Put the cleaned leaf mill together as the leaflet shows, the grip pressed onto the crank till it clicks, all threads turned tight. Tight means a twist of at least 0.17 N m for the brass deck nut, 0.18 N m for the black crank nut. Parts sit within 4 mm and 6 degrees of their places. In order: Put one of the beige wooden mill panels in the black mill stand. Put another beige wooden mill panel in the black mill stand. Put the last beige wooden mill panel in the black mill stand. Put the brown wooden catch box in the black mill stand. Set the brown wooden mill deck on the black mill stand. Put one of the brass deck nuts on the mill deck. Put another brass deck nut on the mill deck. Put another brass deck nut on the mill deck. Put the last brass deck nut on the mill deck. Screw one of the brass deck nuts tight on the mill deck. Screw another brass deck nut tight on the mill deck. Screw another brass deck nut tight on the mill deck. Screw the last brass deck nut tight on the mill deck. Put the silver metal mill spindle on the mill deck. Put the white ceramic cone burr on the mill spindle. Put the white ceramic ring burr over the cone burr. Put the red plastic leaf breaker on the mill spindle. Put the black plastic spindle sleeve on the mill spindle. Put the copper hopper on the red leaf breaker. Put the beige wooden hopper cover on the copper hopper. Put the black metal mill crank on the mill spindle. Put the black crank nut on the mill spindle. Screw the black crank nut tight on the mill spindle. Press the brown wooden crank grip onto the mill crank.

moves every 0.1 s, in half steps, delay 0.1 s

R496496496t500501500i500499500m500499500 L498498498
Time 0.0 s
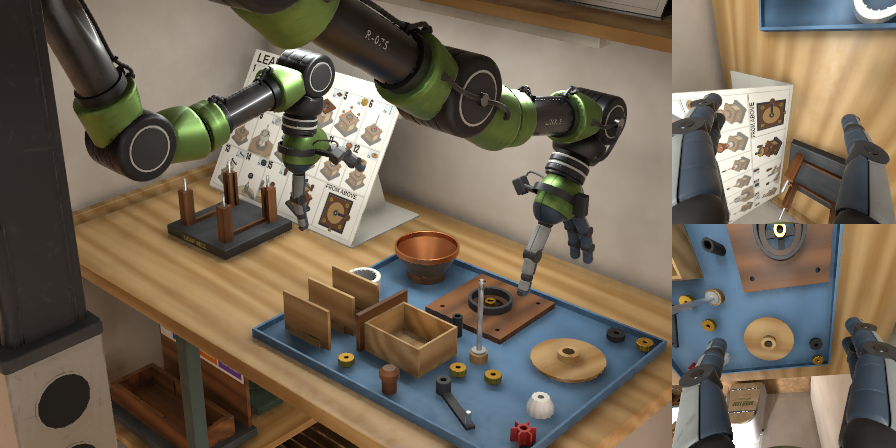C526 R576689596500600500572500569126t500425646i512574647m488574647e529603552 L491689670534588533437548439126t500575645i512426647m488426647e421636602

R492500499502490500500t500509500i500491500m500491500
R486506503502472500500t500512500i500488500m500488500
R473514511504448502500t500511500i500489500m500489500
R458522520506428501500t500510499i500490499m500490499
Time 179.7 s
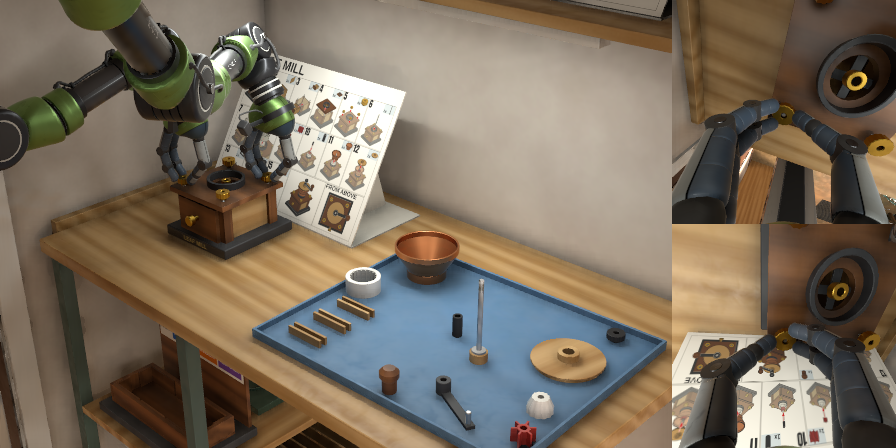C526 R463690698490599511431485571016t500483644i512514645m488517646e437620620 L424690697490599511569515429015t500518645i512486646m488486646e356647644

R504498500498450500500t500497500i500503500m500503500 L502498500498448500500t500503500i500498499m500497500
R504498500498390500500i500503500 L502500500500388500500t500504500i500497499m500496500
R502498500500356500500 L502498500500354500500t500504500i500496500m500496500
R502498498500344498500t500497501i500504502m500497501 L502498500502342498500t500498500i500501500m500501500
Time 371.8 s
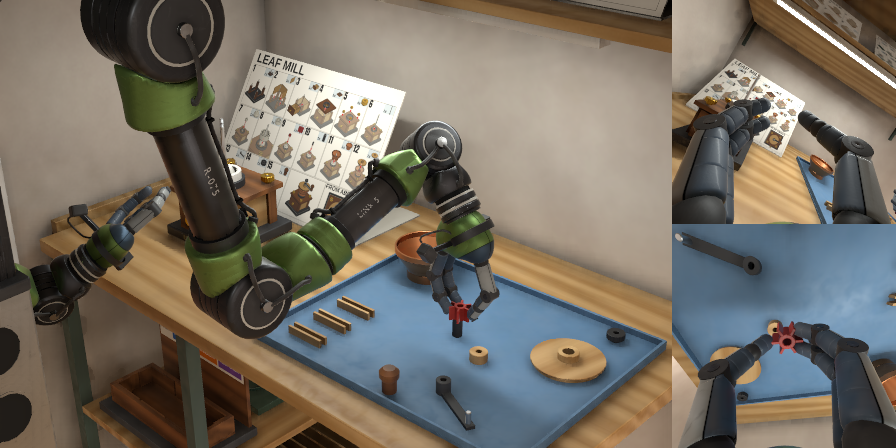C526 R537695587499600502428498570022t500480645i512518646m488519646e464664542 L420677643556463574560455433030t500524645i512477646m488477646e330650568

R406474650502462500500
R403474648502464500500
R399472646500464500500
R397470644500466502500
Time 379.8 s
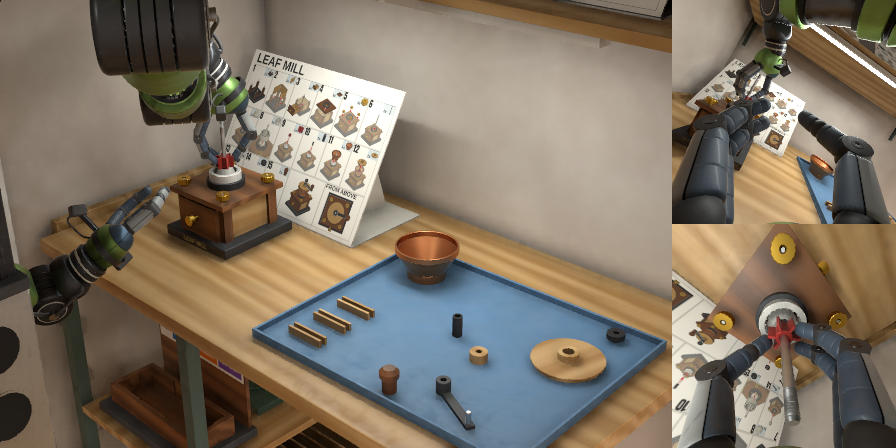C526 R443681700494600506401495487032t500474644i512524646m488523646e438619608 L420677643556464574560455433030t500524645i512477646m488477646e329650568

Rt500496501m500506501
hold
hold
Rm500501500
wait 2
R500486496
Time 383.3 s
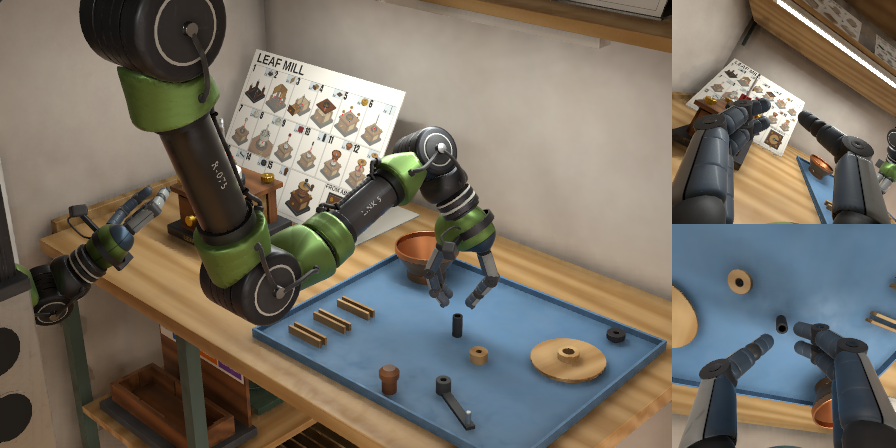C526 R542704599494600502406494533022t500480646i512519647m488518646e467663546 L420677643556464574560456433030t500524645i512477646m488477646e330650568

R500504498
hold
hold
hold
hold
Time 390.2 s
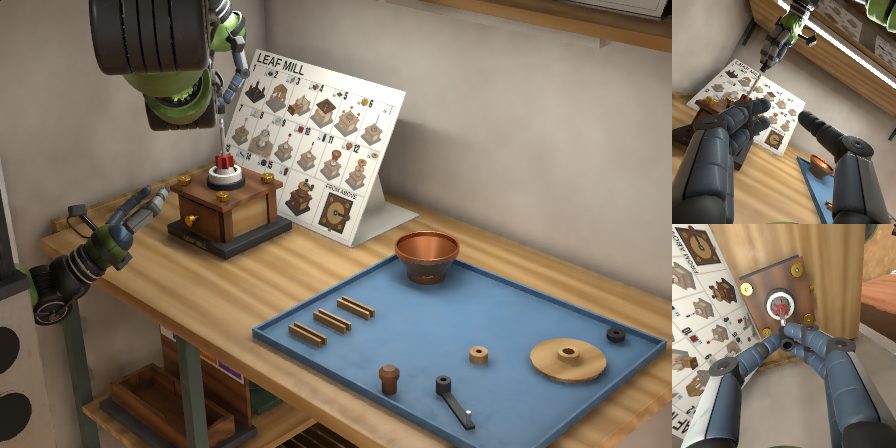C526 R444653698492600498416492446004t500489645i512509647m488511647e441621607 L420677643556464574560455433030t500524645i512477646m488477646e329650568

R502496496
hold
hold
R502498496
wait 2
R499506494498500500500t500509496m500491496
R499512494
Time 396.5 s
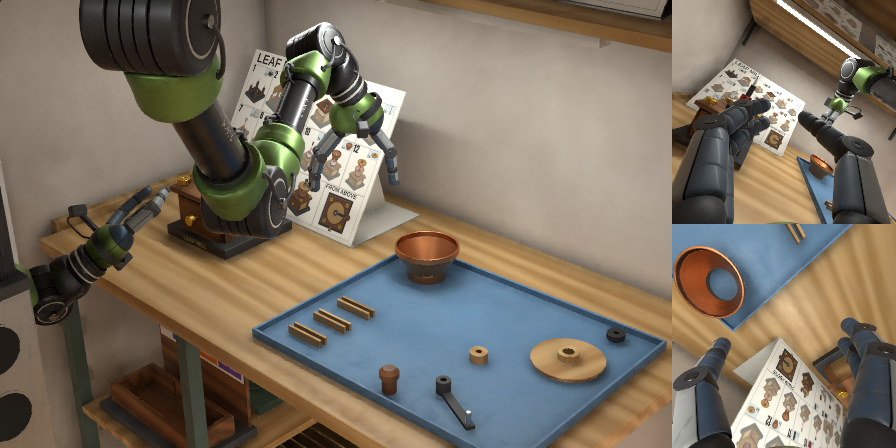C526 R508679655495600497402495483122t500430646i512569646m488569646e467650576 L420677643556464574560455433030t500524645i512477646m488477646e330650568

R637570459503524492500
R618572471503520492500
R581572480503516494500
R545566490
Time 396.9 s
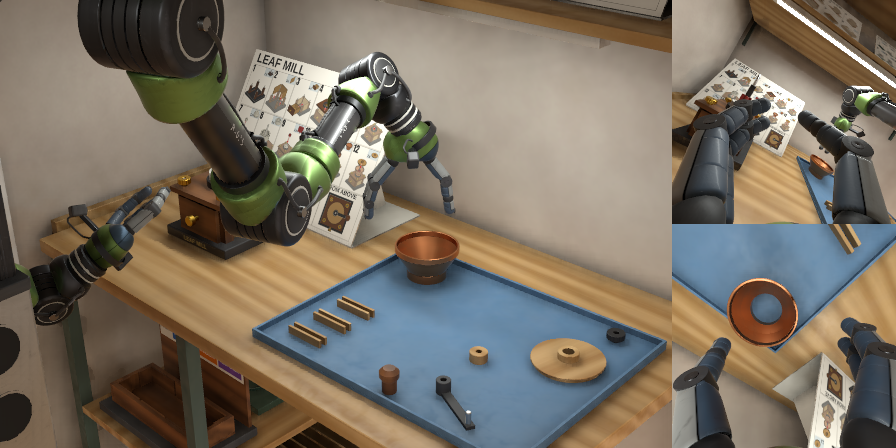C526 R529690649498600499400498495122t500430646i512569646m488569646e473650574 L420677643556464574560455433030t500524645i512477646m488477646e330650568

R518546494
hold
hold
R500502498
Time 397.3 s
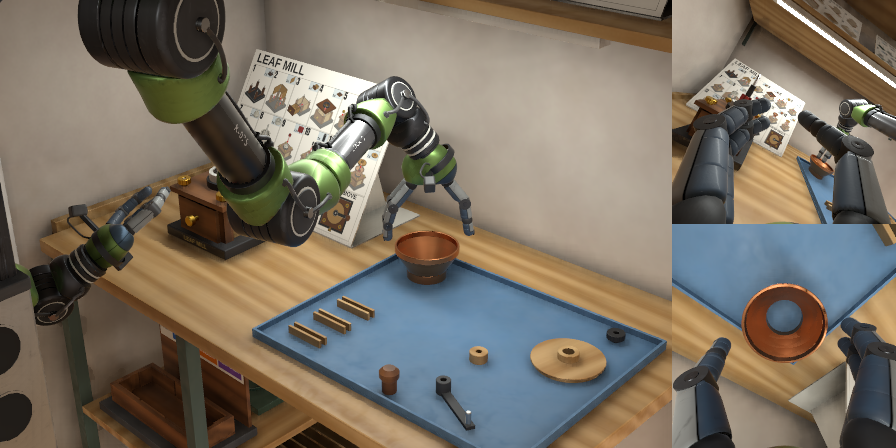C526 R533698649500600500400500498122t500430646i512569646m488569646e474650573 L420677643556464574560455433030t500524645i512477646m488477646e330650568

hold
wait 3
R498498500
hold
hold
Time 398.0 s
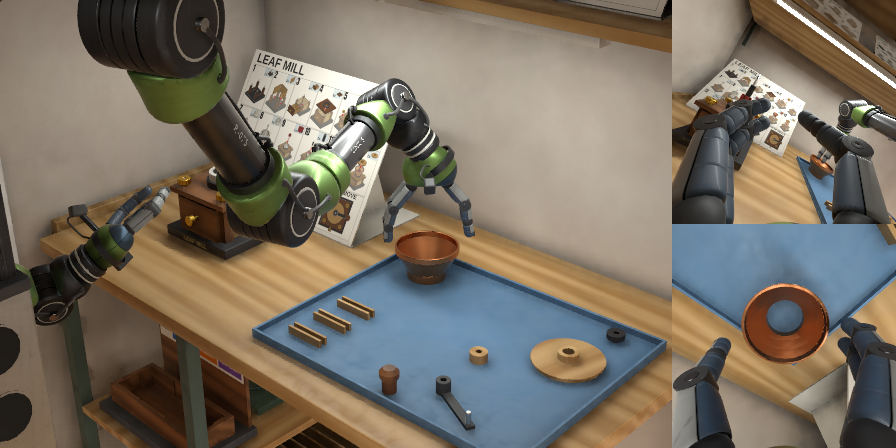C526 R533698649500600500400500498122t500430646i512569646m488569646e474650573 L420677643556464574560455433030t500524645i512477646m488477646e330650568

hold
R498504498
R498510496
R498514496
R498514496
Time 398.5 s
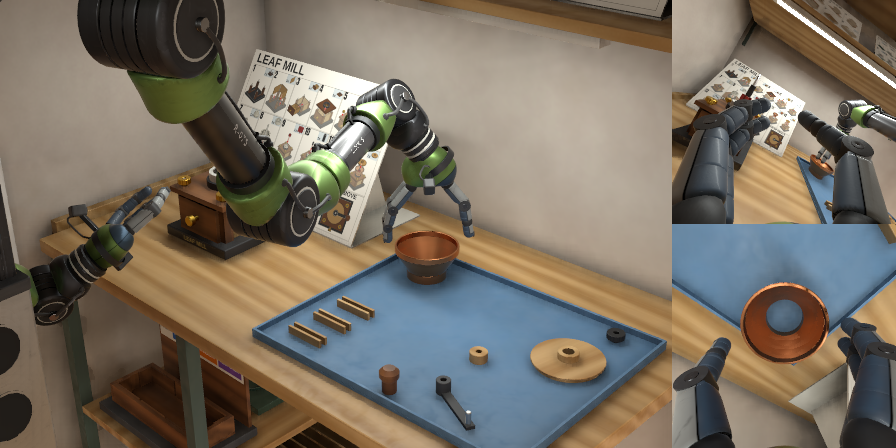C526 R533699649500600500400500498122t500430646i512569646m488569646e474650573 L420677643556464574560455433030t500524645i512477646m488477646e330650568

R500516498
R500520498
R500522498
R500520498t500504500i500495500m500495500
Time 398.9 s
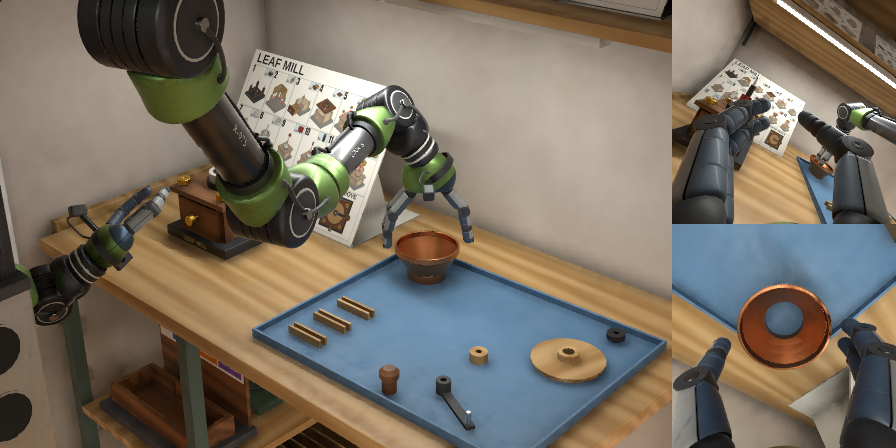C526 R533702649500600500400500498122t500430646i512569646m488569646e473650573 L420677643556464574560455433030t500524645i512477646m488477646e330650568

R498514498t500505500
Ri500495500m500495500
Rt500504500i500495500m500495500
Rt500504500i500495500m500495500
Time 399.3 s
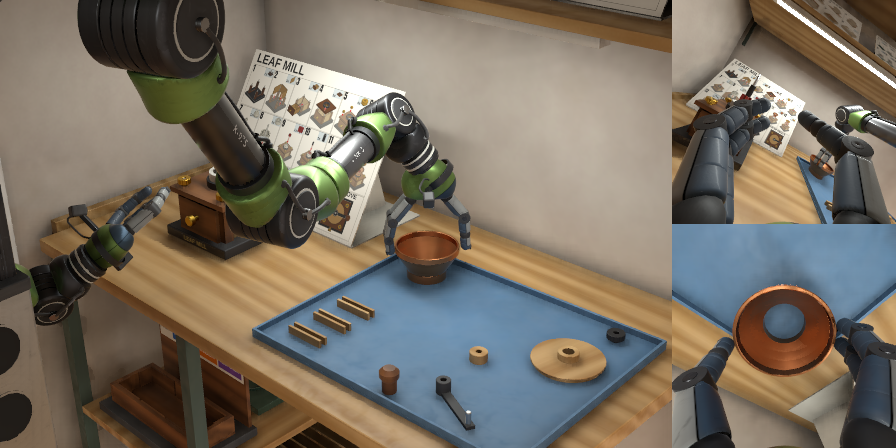C526 R533704649500600500400500498111t500435646i512563647m488563647e473650573 L420677643556464574560455433030t500524645i512477646m488477646e330650568

Rt500504500i500495500m500495500
Rt500500499i500499500m500499500
Rt500505501i500497501m500497501
Rt500510502i500493501m500493501
Rt500513502i500491501m500491501
R500498498m500491501
Rt500512501i500490501m500489501
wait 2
R498476498t500512502
R492452501
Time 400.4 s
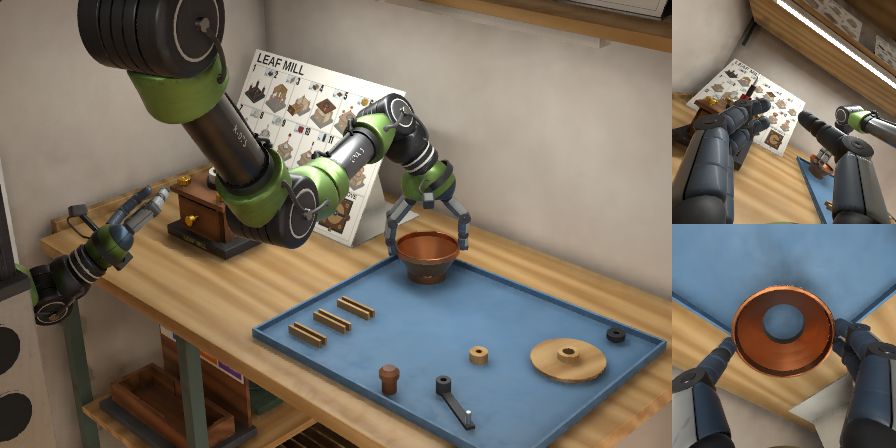C526 R533704649500600500400500498104t500439645i512560647m488559647e473650573 L420677643556464574560455433030t500524645i512477646m488477646e330650568

R467428511502498498500
R434414524502494496500
R397408534502490496500
R371408538503486494500
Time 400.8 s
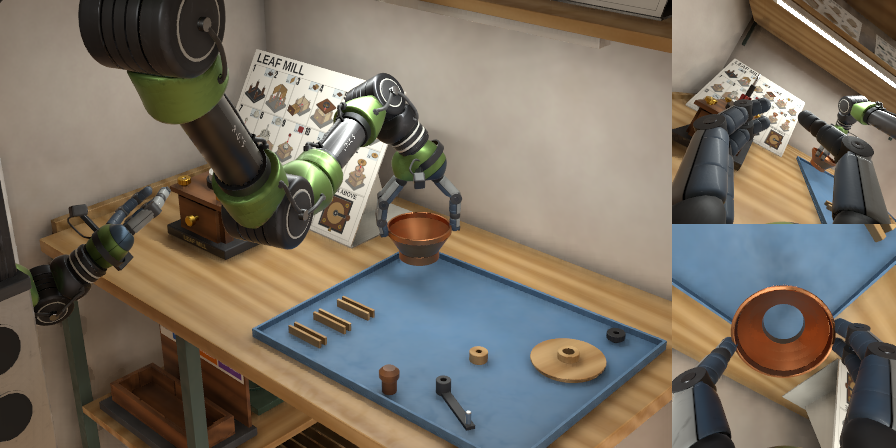C526 R526692652501600501400502496104t500439645i512559647m488559647e470651574 L420677643556464574560455433030t500524645i512477646m488477646e330650568

R353408540504484496500
R347410539504482496500
R345408539504480496500
R347408539504478496500
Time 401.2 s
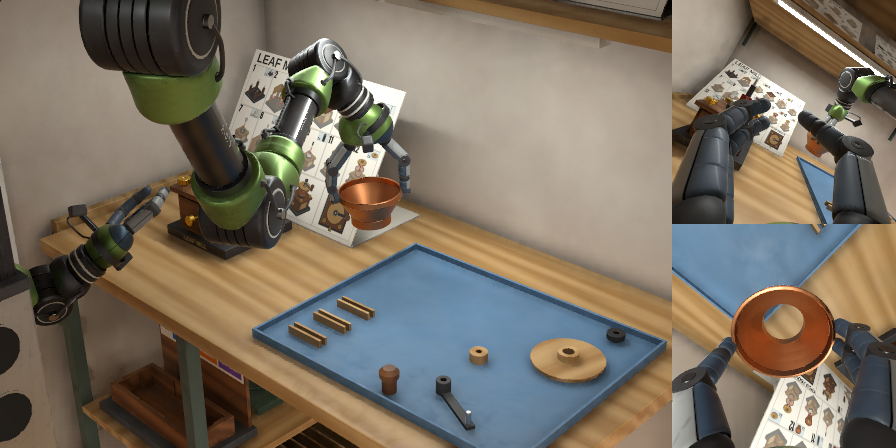C526 R503678658505600503401505487104t500439645i512559647m488559647e461652576 L420677643556463574560455433030t500524645i512477646m488477646e330650568

R347406543504476498500
R350404546502476498500
R352404552500474500500
R357402560500474500500
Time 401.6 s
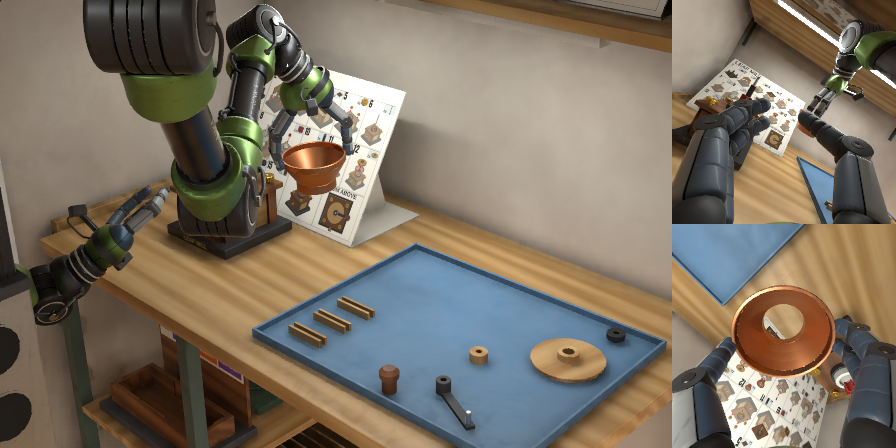C526 R480664666506600505404507474104t500439645i512559647m488559647e452649582 L420677643556464574560455433030t500524645i512477646m488477646e330650568

R362404569498472502500
R367404579496472502500
R374408592494472505500
R383416603494472505500
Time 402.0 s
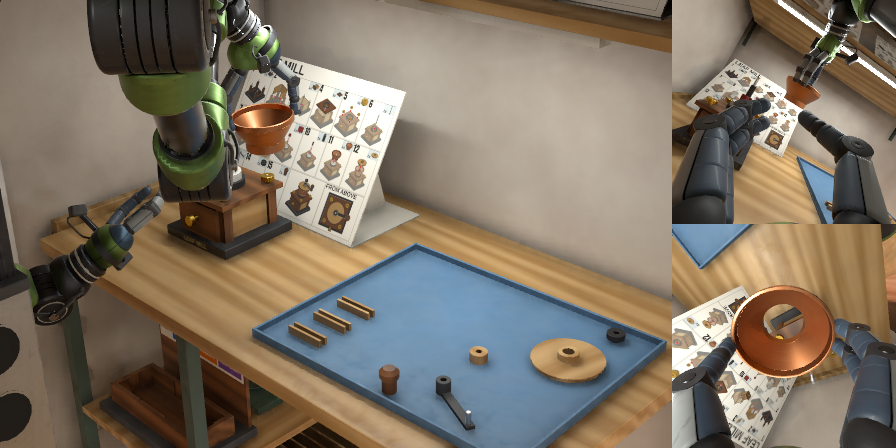C526 R456648680504600504409505458104t500439645i512559647m488559647e444638594 L420677643556464574560455433030t500524645i512477646m488477646e330650568

R400432610493472507500
R420454606493474507500
R445488581494480505500
R469516553496488504500
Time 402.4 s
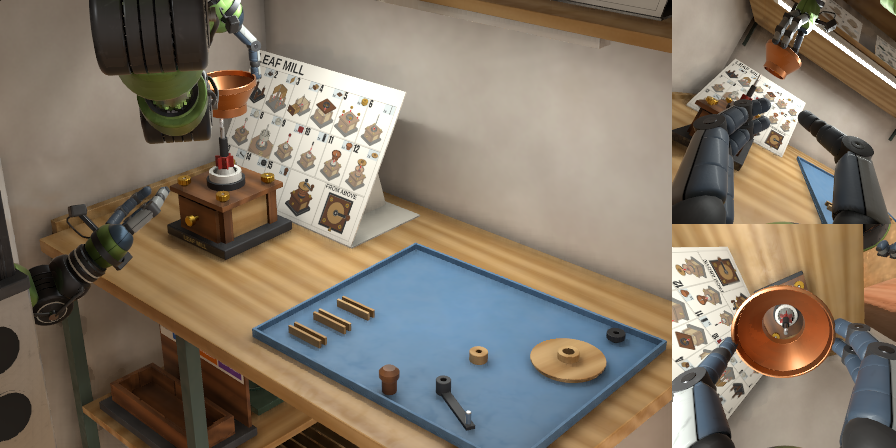C526 R444641695501600500415501448104t500439645i512559647m488559647e438621607 L420677643556464574560455433030t500524645i512477646m488477646e329650568

R486526525
hold
hold
hold
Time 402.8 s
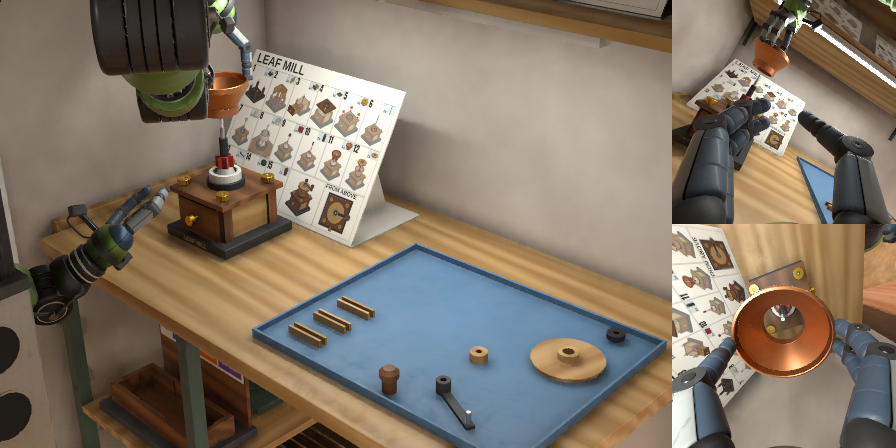C526 R443645698500600499416499446104t500439645i512559647m488559647e438618608 L420677643556464574560455433030t500524645i512477646m488477646e329650568

hold
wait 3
R502496496
R504496496
hold
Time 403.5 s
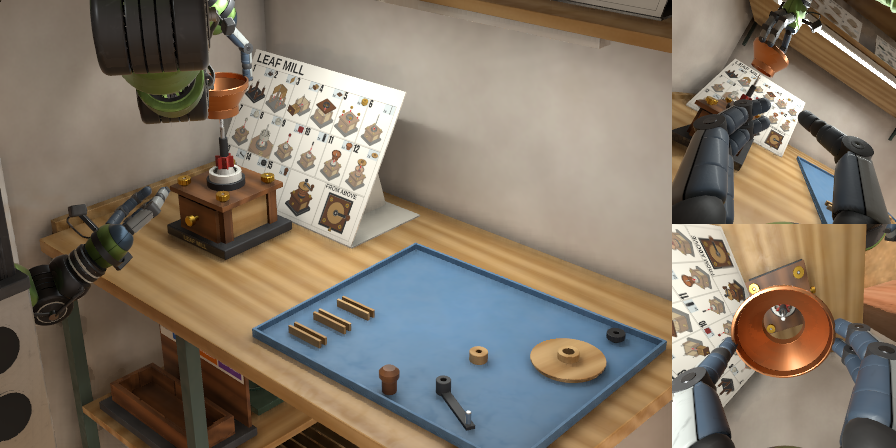C526 R443645698500600499416500446104t500439645i512559647m488559647e438619608 L420677643556464574560455433030t500524645i512477646m488477646e329650568

hold
hold
R501520494
R501542494500498502500
R501550494
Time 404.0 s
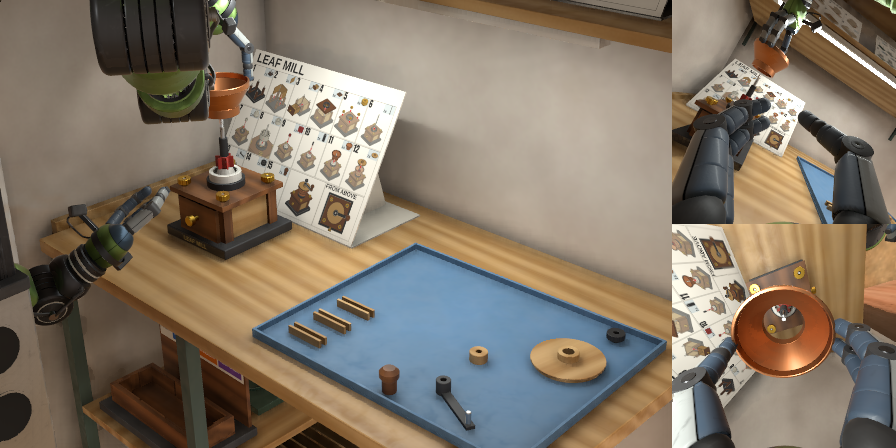C526 R443646698500600499416500446104t500439645i512559647m488559647e438620608 L420677643556464574560455433030t500524645i512477646m488477646e329650568

R501544494
R502544496
R500552496
R500564496
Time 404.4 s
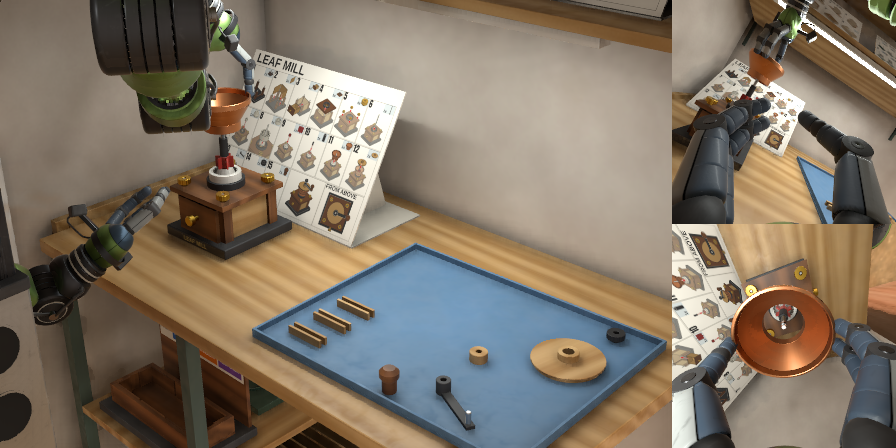C526 R443655698499600499417499445104t500439645i512559647m488559647e438623606 L420677643556464574560455433030t500524645i512477646m488477646e329650568

R500568496
R500570496
R500568496
R500556496
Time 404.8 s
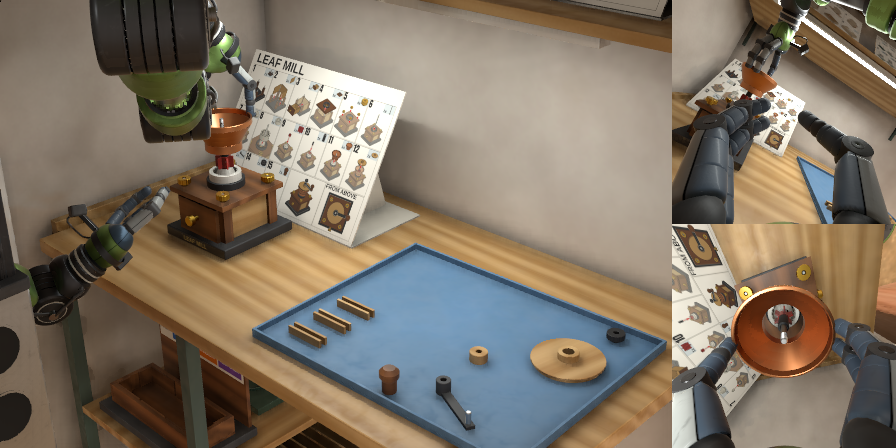C526 R443665698499600499417499445104t500439645i512559647m488559647e439625604 L420677643556464574560455433030t500524645i512477646m488477646e329650568

R500540496
R500522498
hold
hold
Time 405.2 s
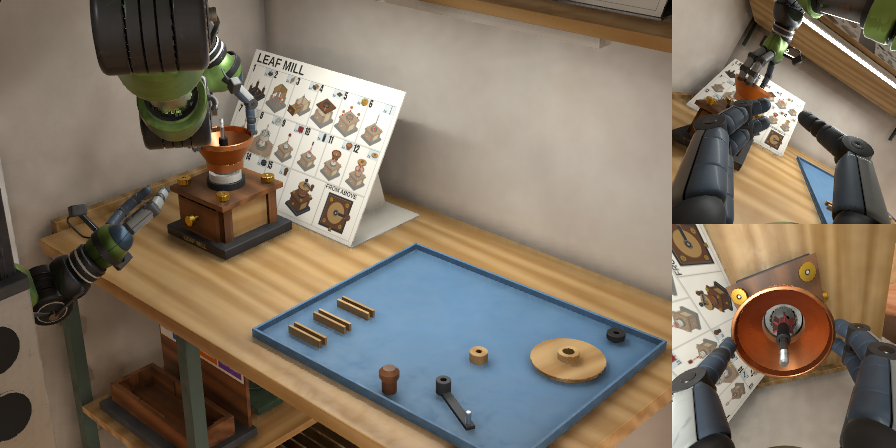C526 R443672698499600499417499445104t500439645i512559647m488559647e439627603 L420677643556464574560455433030t500524645i512477646m488477646e329650568

hold
hold
R500496496502500500500
R498498496502500498500
R498500498
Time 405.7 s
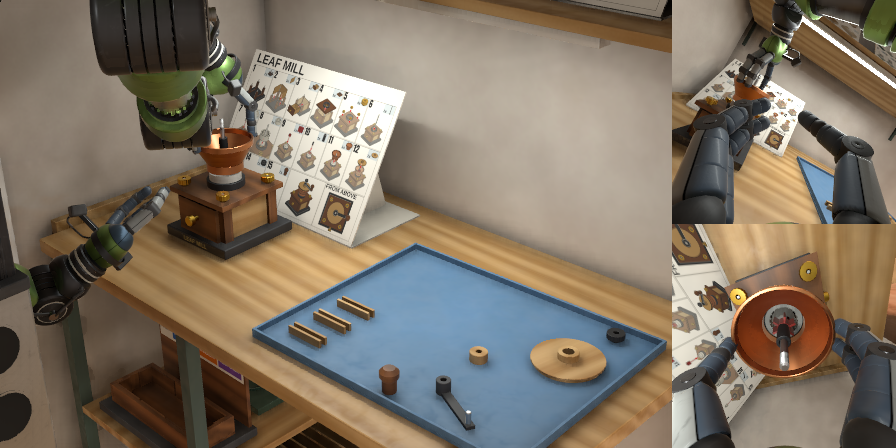C526 R443672698499600499417499445104t500439645i512559647m488559647e439627603 L420677643556464574560455433030t500524645i512477646m488477646e329650568

R498504498
R500508498
R500510496
hold
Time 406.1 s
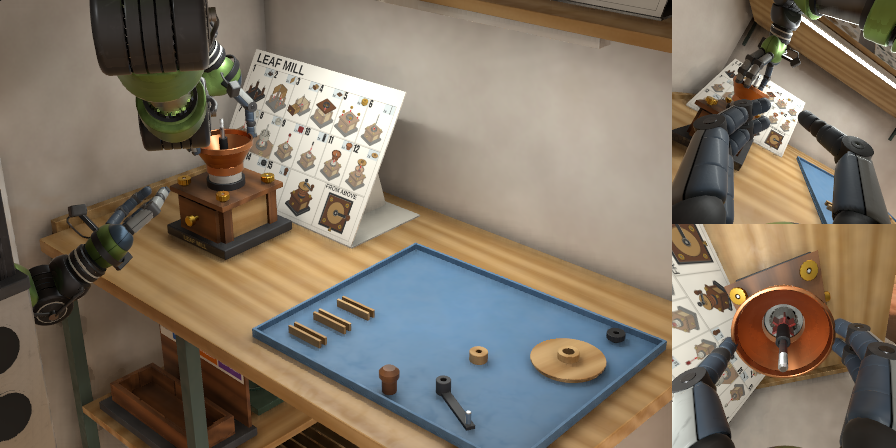C526 R443673698500600499417500445104t500439645i512559647m488559647e438627603 L420677643556464574560455433030t500524645i512477646m488477646e329650568

hold
hold
hold
R500500498
R500504498
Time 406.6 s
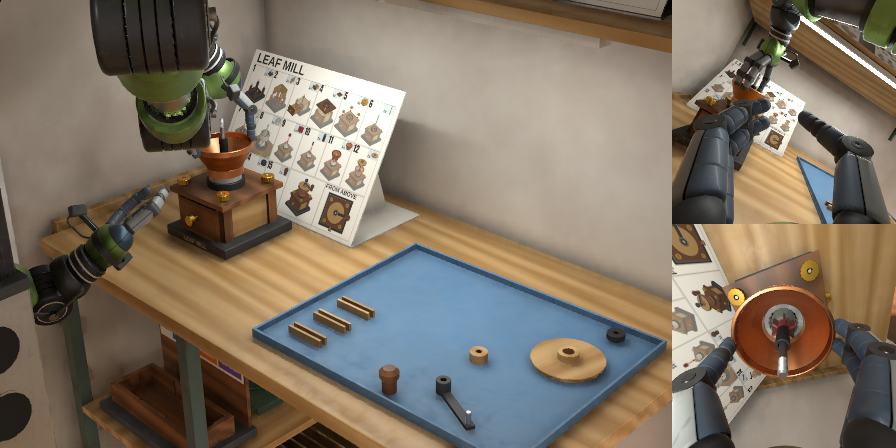C526 R443674698500600499417500445104t500439645i512559647m488559647e438627603 L420677643556464574560455433030t500524645i512477646m488477646e329650568

R500510498
R500514496
hold
hold
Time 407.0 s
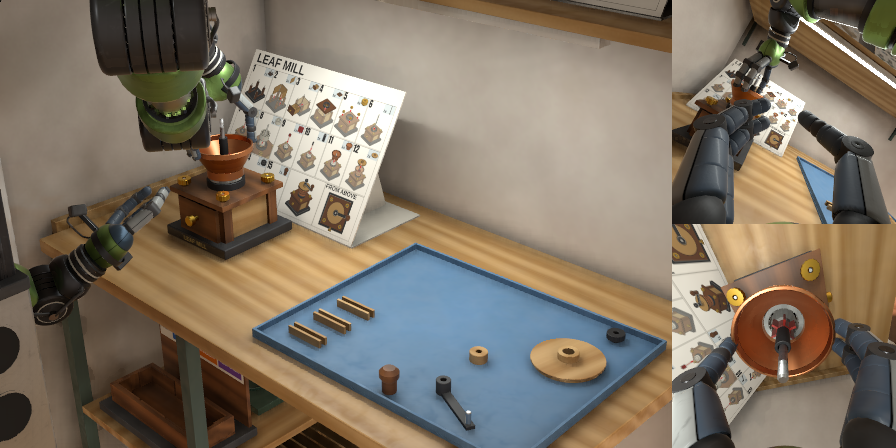C526 R443676698500600499417500445104t500439645i512559647m488559647e438627603 L420677643556464574560455433030t500524645i512477646m488477646e329650568

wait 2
R500498498t500510502i500493501m500493501
Rt500503500i500498500m500498500
Rt500499500i500501500m500501500
Rt500498500i500502500m500502500
Rt500497500i500503500m500503500
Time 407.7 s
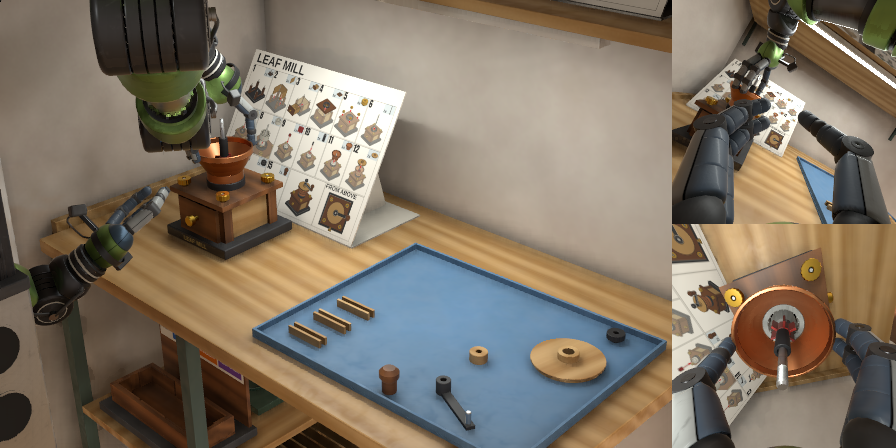C526 R443676698500600499417500445109t500436645i512562646m488562646e438627603 L420677643556464574560455433030t500524645i512477646m488477646e329650568

Rt500496500i500504500m500504500
Rt500495500i500506500m500506500
Rt500497500i500504500
hold
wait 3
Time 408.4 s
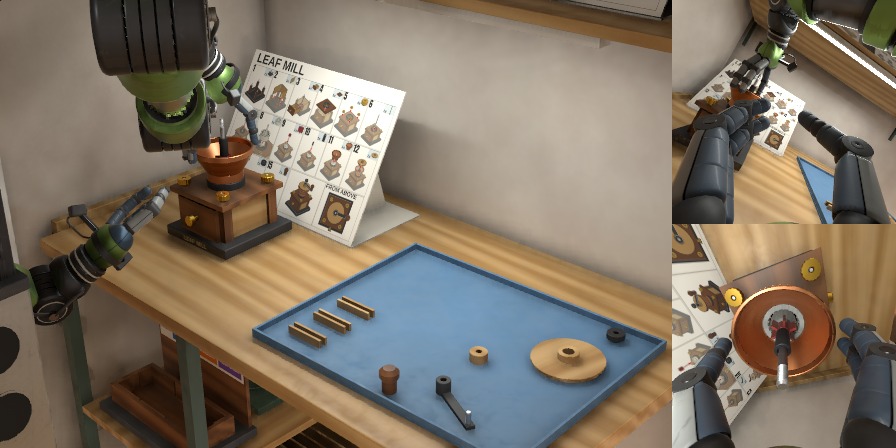C526 R443676698500600499417500445119t500431645i512567646m488568646e438627603 L420677643556464574560455433030t500524645i512477646m488477646e329650568

R502494496
R501480492500502500500
R505466485500506500500t500505500i500495500m500495500
R520476460502512500500t500513500i500487500m500487500
R538500430502520500500t500513500i500487500m500487500
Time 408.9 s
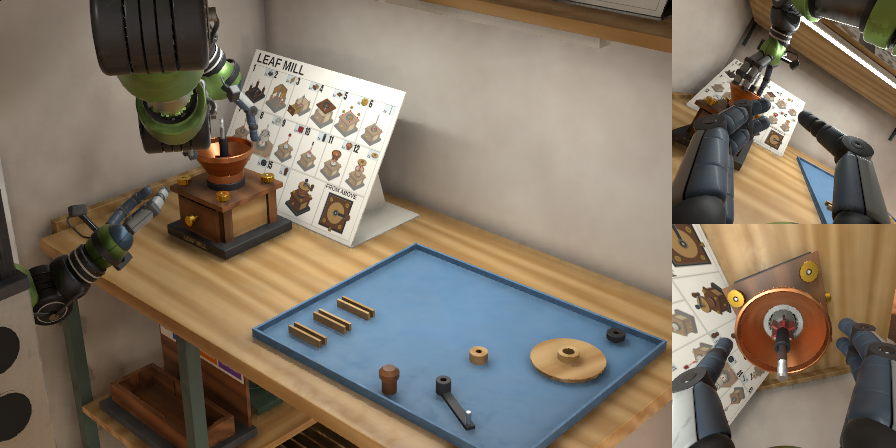C526 R444673695500600500415500448102t500440645i512559646m488559646e439629602 L420677643556464574559455433030t500524645i512477646m488477646e329650568

R563526400502528500500t500512500i500488500m500487500
R585542383500532500500t500512500i500487500m500487500
R603550376500534498500t500512500i500487500m500499500
R613552377500534498500t500512500i500487500
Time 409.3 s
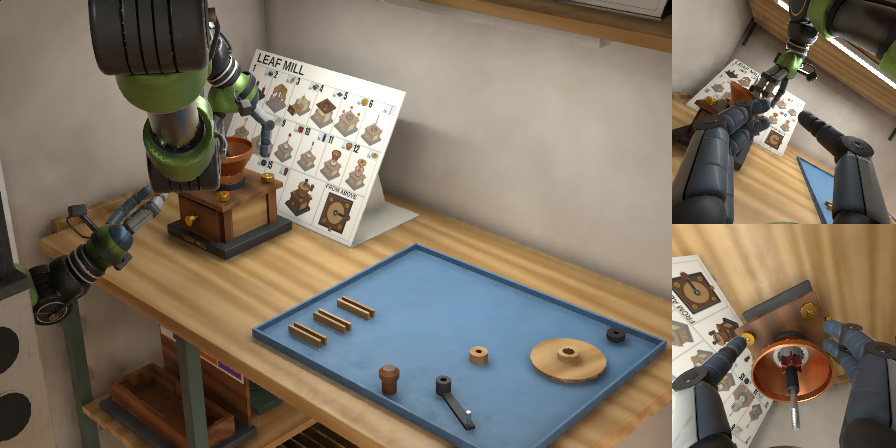C526 R455678681500600501408501461078t500453645i512546646m488549646e444643589 L420677643556464574559455433030t500524645i512477646m488477646e329650568

R619550380500534500500t500512500i500488500m500506500
R623546382500532500500t500512500i500488500
R628542383498532500500t500504500i500498500m500498500
R630540387498530500500t500503500i500498500m500492501
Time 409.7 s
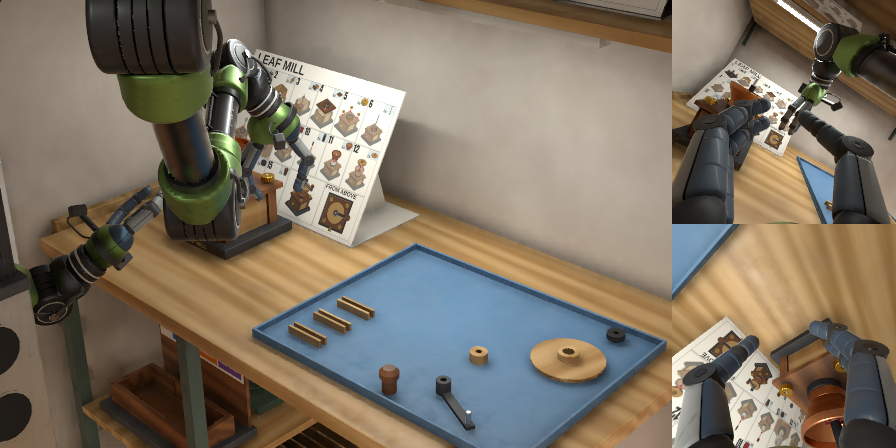C526 R474686663500600501403501478061t500465645i512533646m488554646e451653575 L420677643556464574559455433030t500524645i512477646m488477646e330650568

R634538389498530500500t500503500i500497500m500496500
R636536391500530500500t500505500i500495500m500490500
R636534391500528500500t500505500i500495500m500489500
R637530393500528500500t500503500m500488500
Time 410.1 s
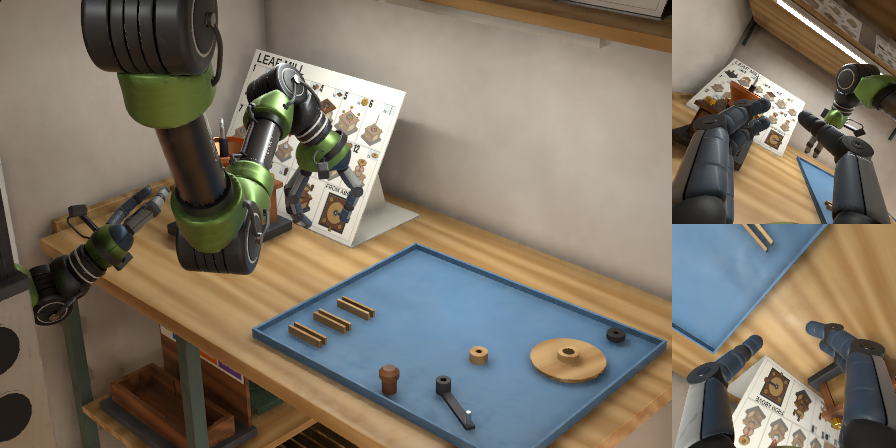C526 R495692646500600501400500494051t500469646i512530646m488543647e457659564 L420677643556464574560455433030t500524645i512477646m488477646e330650568

R639528392500528500500i500498500m500488500
R639526394500528500500i500499500m500493500
R639524392500528500500t500505499i500496500m500499500
R639522392500528502500t500501500i500499500m500497500
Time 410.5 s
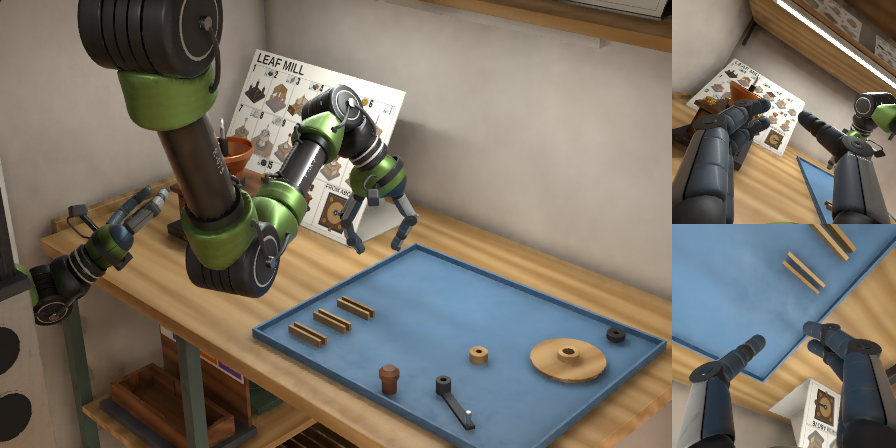C526 R517696630499600501400499509042t500471645i512528646m488534647e462661556 L420677643556464574560455433030t500524645i512477646m488477646e330650568

R639520392500528502500t500502500i500499500
R639518392500526502500t500498500i500501500m500494500
R639516392500526500500t500498500m500496500
R638514391500526500500i500501500
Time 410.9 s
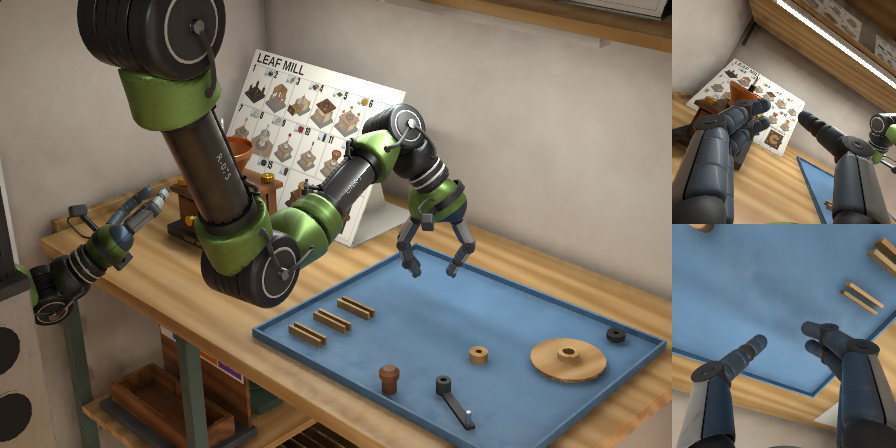C526 R539700614497600502403497523040t500472645i512527646m488529647e469661552 L420677643556464574560455433030t500524645i512477646m488477646e330650568

R638512389500526500500
R636510387500526502500
R634510385500526502500
R630508383500526502500
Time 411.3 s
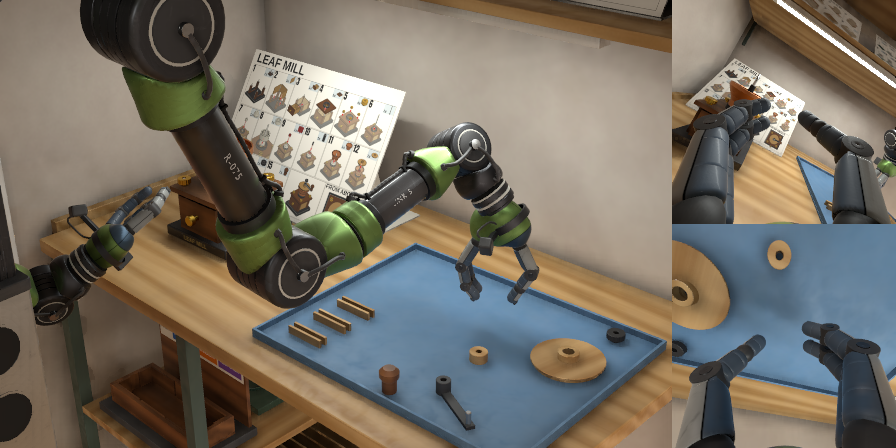C526 R560702597496600502407495536040t500471645i512528646m488529647e478658550 L420677643556464574560455433030t500524645i512477646m488477646e330650568

R620510384500524502500
R604512394500522502500
R573524419500516500500
R543536450
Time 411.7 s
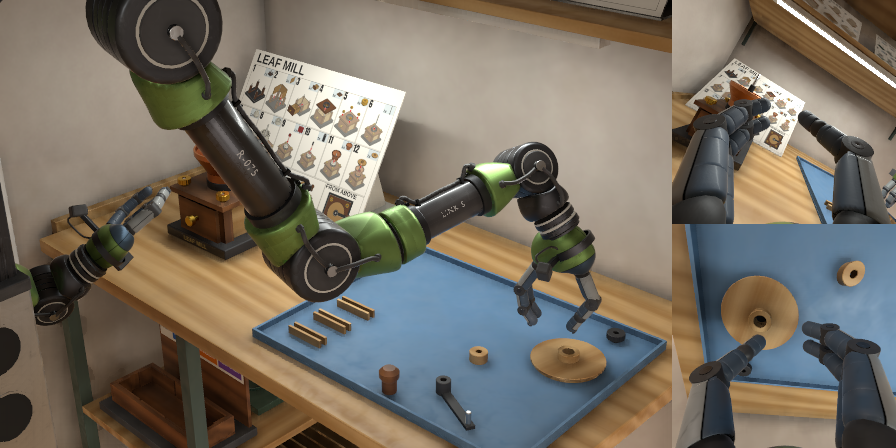C526 R579705579494600503412494548041t500471645i512528646m488529647e488655548 L420677642556464574560456433030t500524645i512477646m488477646e330650568

R518532474500506498500
hold
L498500500
hold
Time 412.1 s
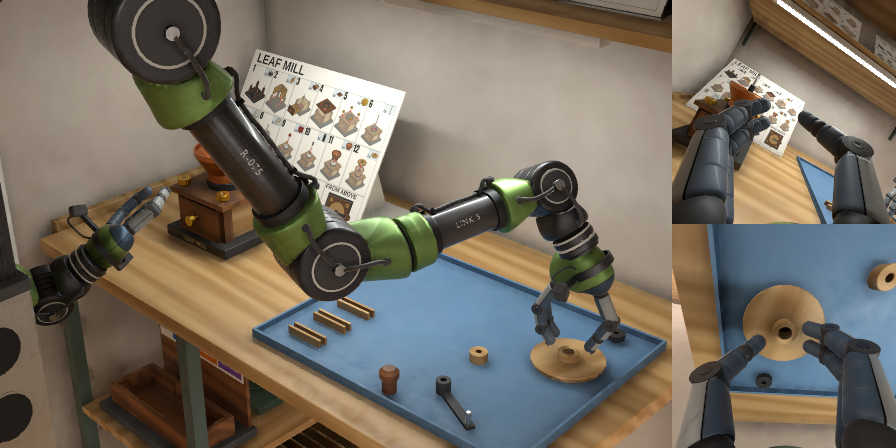C526 R580708577495600503413494549041t500471645i512528646m488529647e490654547 L420677643556464574560456433030t500524645i512477646m488477646e330650568

hold
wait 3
R494498503
hold
hold
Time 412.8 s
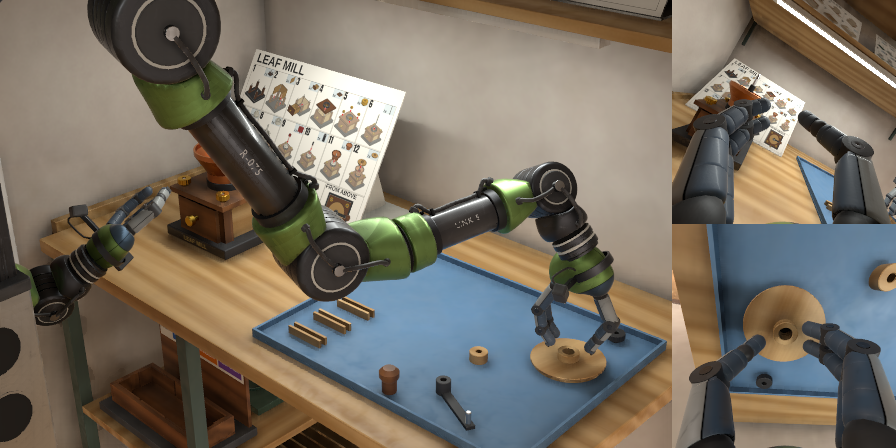C526 R580708577495600503413494549041t500471645i512528646m488529647e489654547 L420677643556464574560456433030t500524645i512477646m488477646e329650568

hold
hold
R500504502500498500500
R502506502498498500500
R502510502
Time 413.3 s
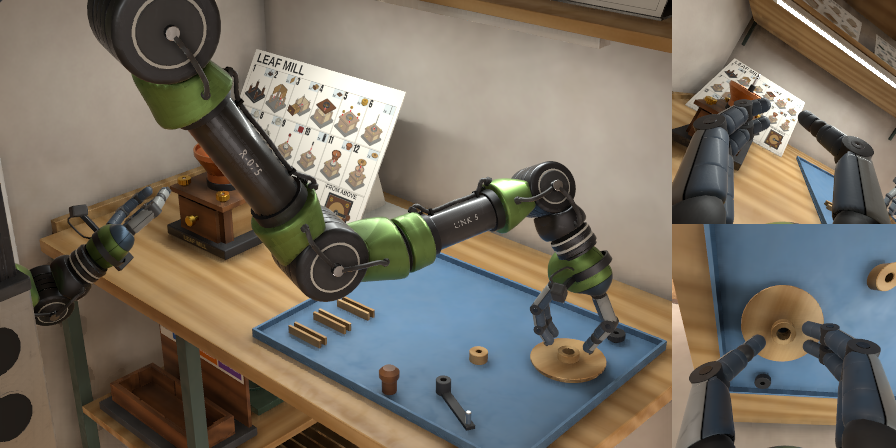C526 R580709578495600503413494549041t500471645i512528646m488529647e490654547 L420677643556464574560456433030t500524645i512477646m488477646e329650568

R502510502
R500512500
R500514500
R498516498
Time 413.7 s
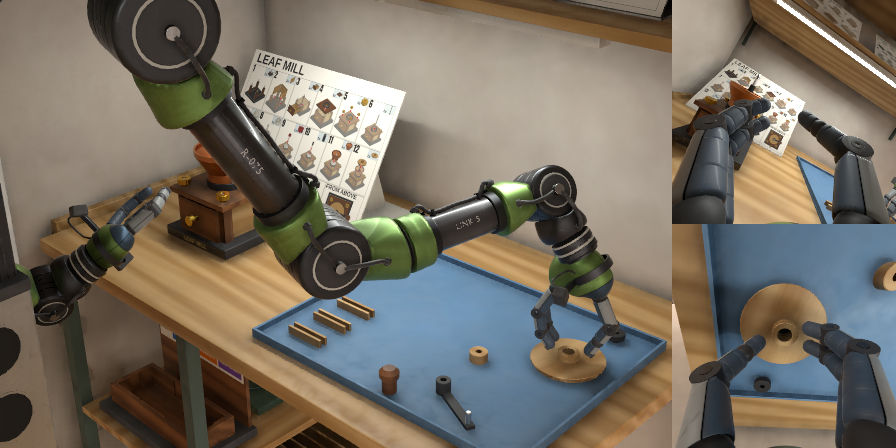C526 R580711578495600502413495549041t500471645i512528646m488529647e490654547 L420677643556464574560456433030t500524645i512477646m488477646e329650568

R498516498t500504500i500496500m500495500
R498512498i500495500
Rt500504500m500495500
R498502500t500504500i500495500m500495500
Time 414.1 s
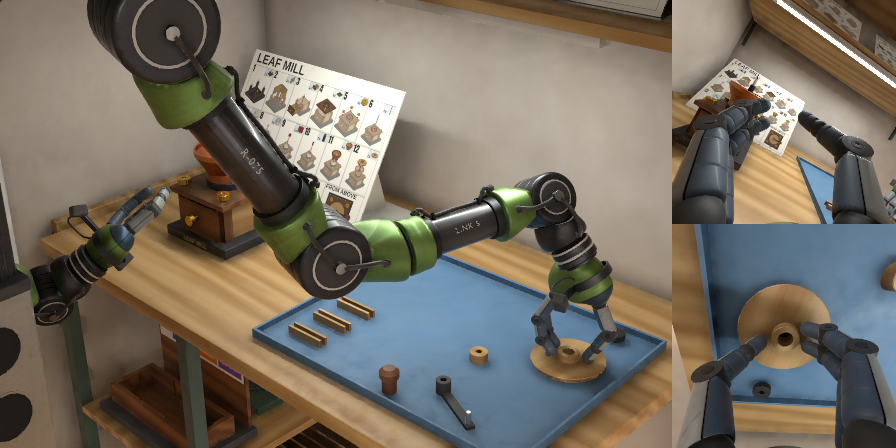C526 R581713578495600502413495549034t500474645i512524646m488525647e490654547 L420677643556464574560456433030t500524645i512477646m488477646e329650568

Rt500504500i500495500m500495500
Rt500504500i500495500m500499500
Rt500504500i500501500
Rt500504501
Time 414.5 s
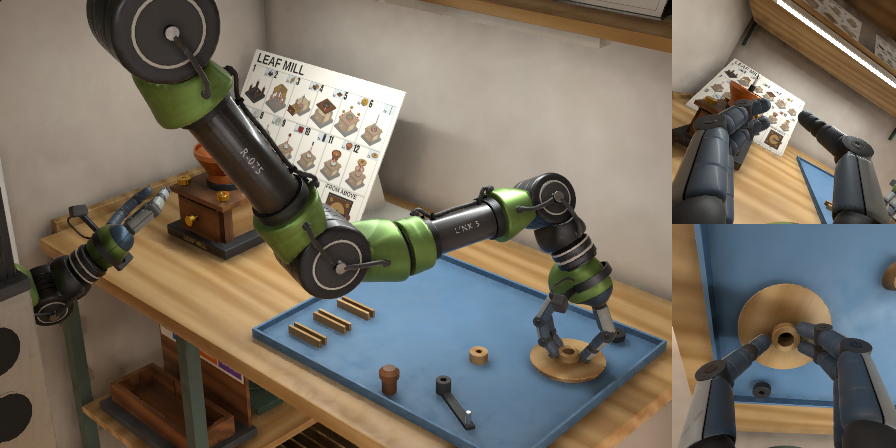C526 R581713578496600502413495549027t500477645i512521647m488522647e490654547 L420677643556464574560455433030t500524645i512477646m488477646e330650568

Rt500504501
Rt500505500
Rt500502499i500497499m500497499
Rt500505497i500493498m500493498
Rt500508496i500490497m500490497
